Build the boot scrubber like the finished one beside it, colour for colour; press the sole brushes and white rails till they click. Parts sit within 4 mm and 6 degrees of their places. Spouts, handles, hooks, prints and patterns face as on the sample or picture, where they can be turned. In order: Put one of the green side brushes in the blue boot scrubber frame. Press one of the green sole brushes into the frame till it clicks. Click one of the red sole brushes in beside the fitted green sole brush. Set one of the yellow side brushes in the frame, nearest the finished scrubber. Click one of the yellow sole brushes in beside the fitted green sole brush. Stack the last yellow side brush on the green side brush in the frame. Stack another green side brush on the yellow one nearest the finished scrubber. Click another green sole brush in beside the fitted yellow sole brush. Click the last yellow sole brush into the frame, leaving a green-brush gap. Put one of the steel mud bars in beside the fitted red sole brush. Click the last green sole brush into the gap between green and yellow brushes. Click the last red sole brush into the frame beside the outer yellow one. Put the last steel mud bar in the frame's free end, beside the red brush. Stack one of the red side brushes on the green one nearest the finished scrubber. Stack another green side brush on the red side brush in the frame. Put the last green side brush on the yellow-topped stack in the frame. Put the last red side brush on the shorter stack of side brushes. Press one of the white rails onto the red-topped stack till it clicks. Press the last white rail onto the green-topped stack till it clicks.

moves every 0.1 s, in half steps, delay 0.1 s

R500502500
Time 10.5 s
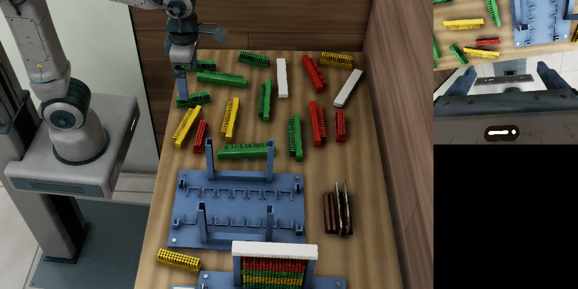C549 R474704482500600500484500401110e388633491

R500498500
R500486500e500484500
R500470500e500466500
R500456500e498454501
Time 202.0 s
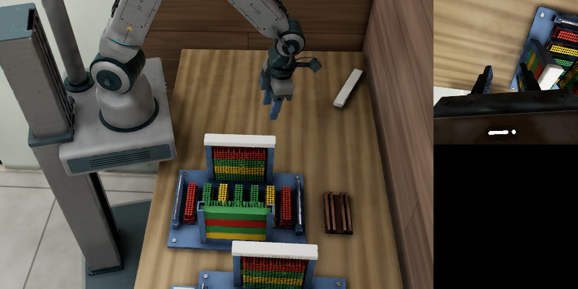C549 R529737490486599496526500403047e475618489

R582534575502470495500
R582534575502472495500
R580534575502472495500
R580534575502472495500
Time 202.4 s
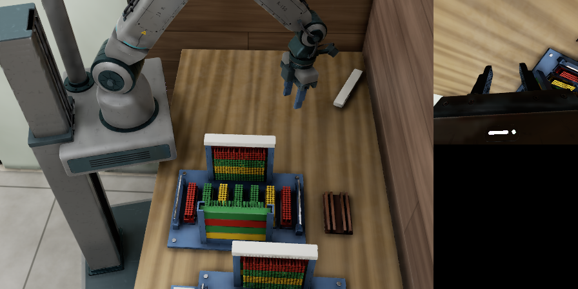C549 R546743505490599495545500411047e489628492

R583532576504472494500
R583532576504472494500
R580532575504472494500
R580534575504472494500
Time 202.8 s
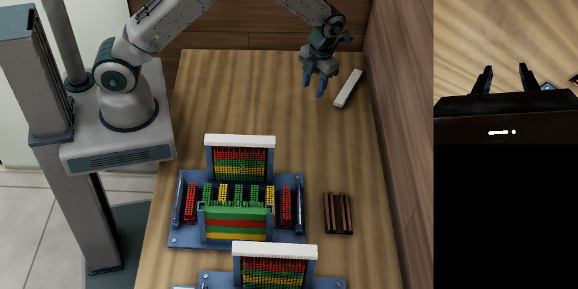C549 R561749519494600496560500420047e498636497

R580534575504472494500
R580534575504470494500
R579532574505472496500
R576532571505474496500
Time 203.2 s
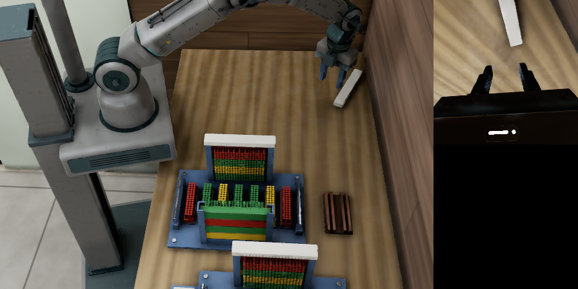C549 R580756536498600498577500436047e512655506

R565532560503478497500
R552530548503482497500
R535528533503488497500
R521526520501492497500
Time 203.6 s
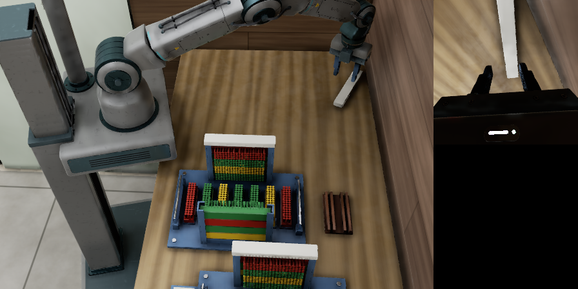C549 R591761546499600500584501446047e517668512

R510516509
hold
hold
hold
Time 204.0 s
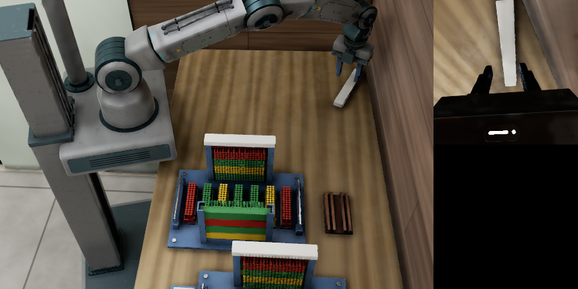C549 R592763548500600500585500448047e519673514

R504508498
R506516498
R508520499
R506522500
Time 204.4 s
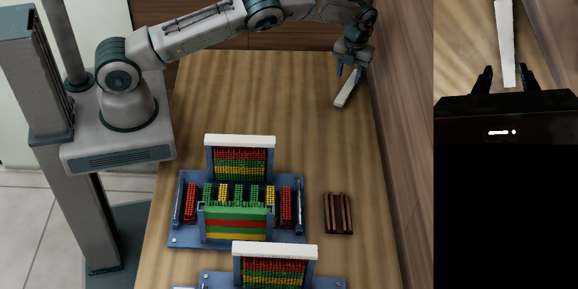C549 R593766547500600500585500448047e519675514

R506542500
R502564499
R502564499
R502544499
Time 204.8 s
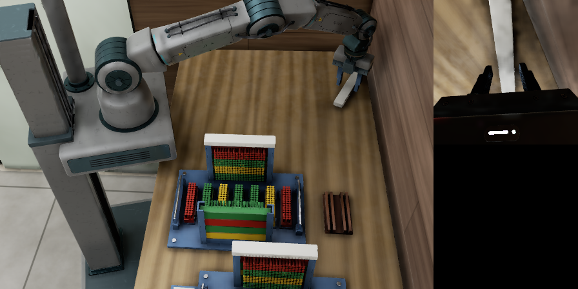C549 R594776547500600500585500448047e521682515

R499522498
R499512498
hold
hold
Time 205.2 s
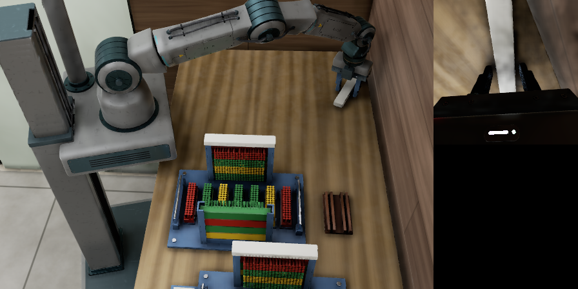C549 R594779547500600500585500448047e521684516

R500502500500500500460
R500502500500500500460
R500502500500500500471
hold
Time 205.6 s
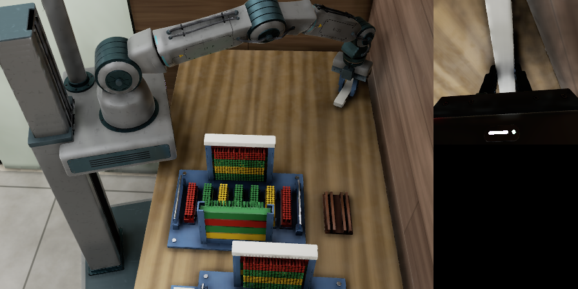C549 R594779547500600500585500448028e521684516

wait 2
R496482495
R488462486500504500500
R472448464500510500500
R455448443500514500500
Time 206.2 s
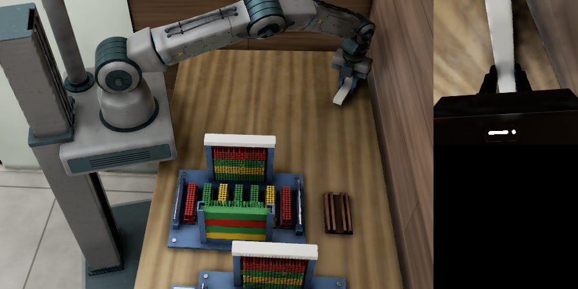C549 R592773544500600500584500445028e520675512

R445448427500518500500e468394437
R437448420501520502500
R434450417501522502500
R433452415501522502500
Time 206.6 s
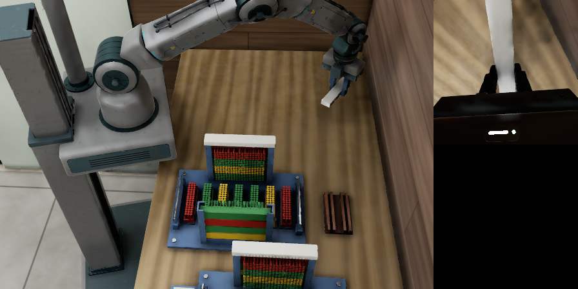C549 R581763530500600500577500436028e515660503

R433452415500522500500
R435452414498522501500
R436450416499522503500
R436450418501520502500
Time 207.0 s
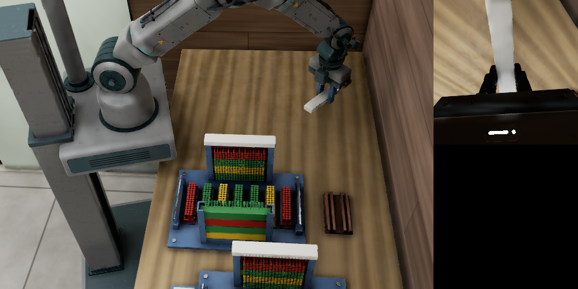C549 R565751511500600500564500423028e500638491

R436452416501520502500
R433452415500522500500
R434452417500522500500
R434450417500522500500
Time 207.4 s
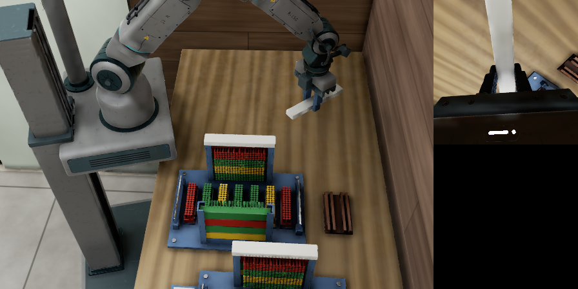C549 R553742496501600500553500415028e490629485

R436452416499520503500
R435456414499522503500
R432468413501522502500
R428482408500522500500
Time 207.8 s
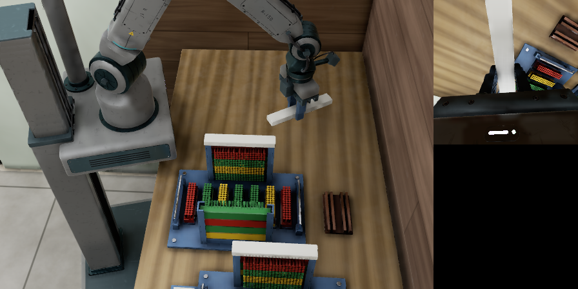C549 R538732476500600500538500407028e471618481

R427492406500524500500
R430498407500524500500
R428502408498524501500
R427504406498524501500
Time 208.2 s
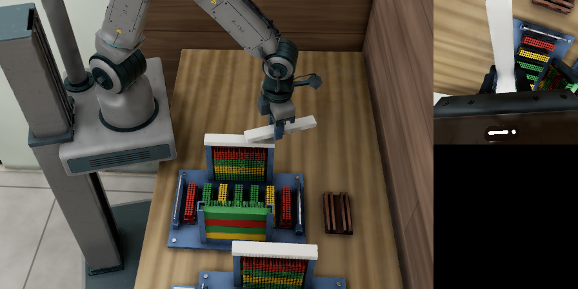C549 R523731457500600500522500402028e461614478

R427508406500524500500
R428512408501522502500
R431514409501522502500
R435512414498522501500
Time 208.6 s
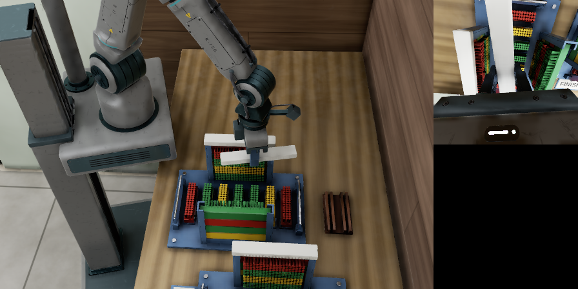C549 R508732438500600501505501400028e456614473

R441512425498520501500
R451512438500516500500
R465510456500512500500
R476506469498508501500
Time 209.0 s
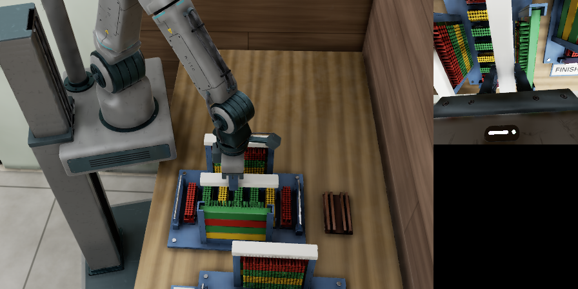C549 R497735425500600501493501400028e454614469

R488502486
R496502495
hold
hold
R502504478
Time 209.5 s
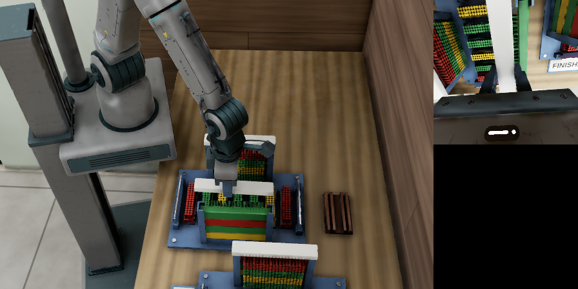C549 R496735423499600500492500400028e454614468

R502506458
R502510452
R503512464
R501514482
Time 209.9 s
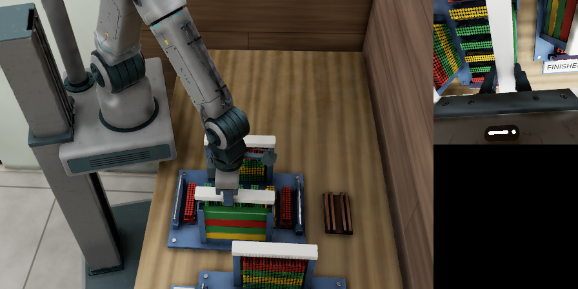C549 R496736416499600500492500400028e456617463

R499516492
R499516498
R500518500
R501520502
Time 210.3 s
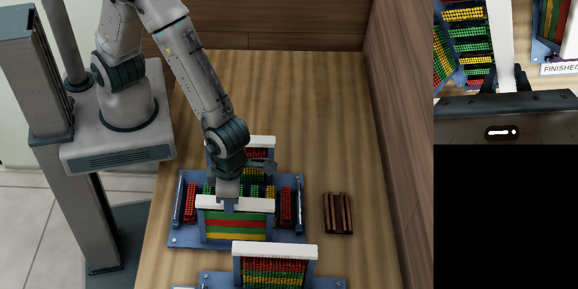C549 R496738414499600500492500400028e457618461

R500522500e497506488
R498526501
R498532501502500504500
R498534501
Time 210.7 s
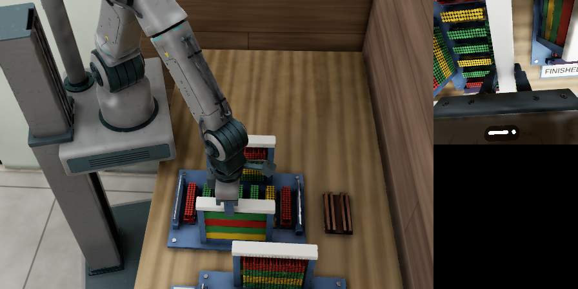C549 R496740414502600499492499400028e456619459

hold
R498534501
hold
R500530500
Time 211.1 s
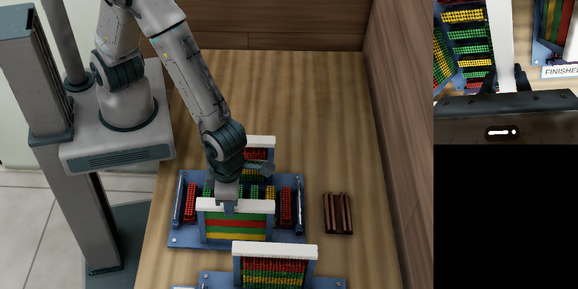C549 R496740414502600499492499400029e456619459

R500518500
R500506500502500506510
R500504500
R500502500
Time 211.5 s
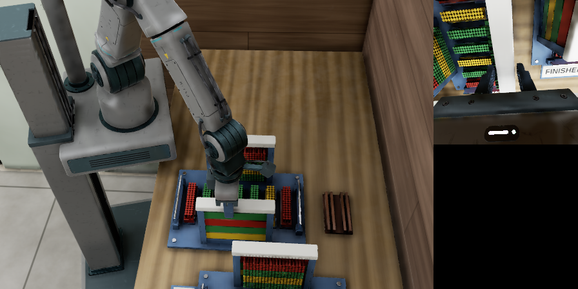C549 R496741414501600500492500400038e456619459

hold
hold
hold
R500482500
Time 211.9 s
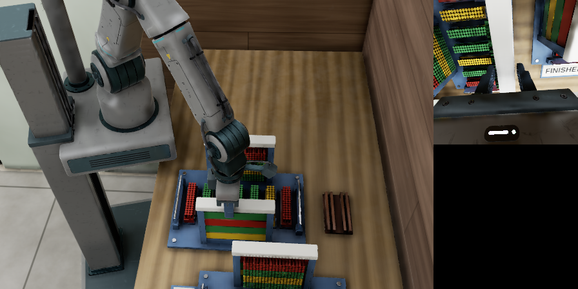C549 R496740414500600500492500400038e456619459

R497458503
R489434511
R482424520500500500532
R479426528
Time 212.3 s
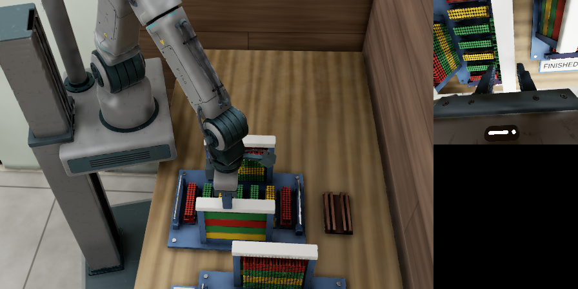C549 R494728416500600500492500400041e451614467

R476440531
R478458526
R486472519
R493488509
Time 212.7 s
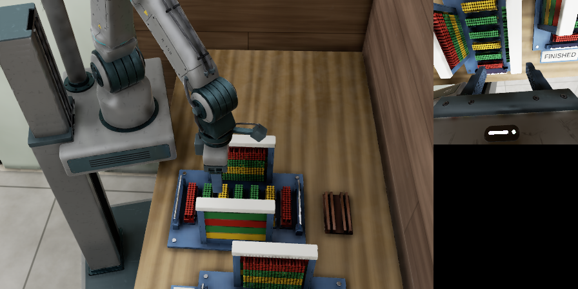C549 R490718422500600500492500400070e444610477

hold
hold
hold
hold
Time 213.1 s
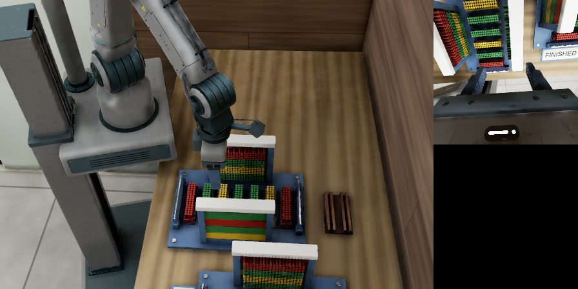C549 R490717422500600500492500400070e444610477

hold
hold
hold
hold
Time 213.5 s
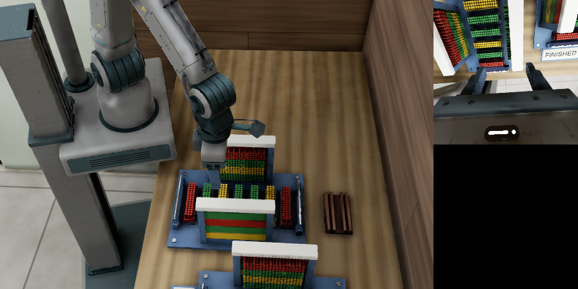C549 R490717422500600500492500400070e444610477

hold
hold
hold
hold
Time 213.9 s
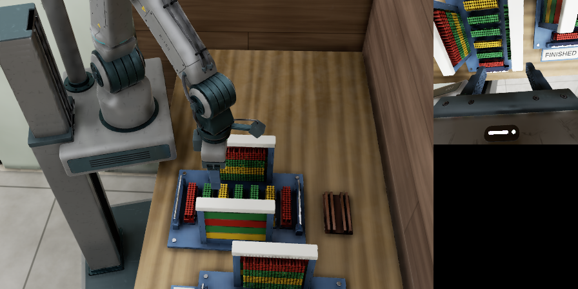C549 R490717422500600500492500400070e444610477

done
